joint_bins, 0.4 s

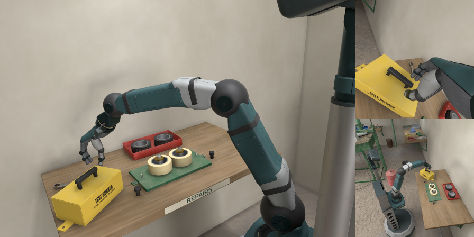R joints -12 19 83 42 3, 658 139 1007, -1 3 -100, 99 15 0, 37, tips 15 22 124, 24 73 125, 6 74 125. Torso joints 456. Base. Camera -68 630 1434, 55 -76 -34, -82 -56 -7

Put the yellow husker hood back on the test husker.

120 138 118 128 132 110 128 126 128 128 130 128 128 128 128 128 128 128 128
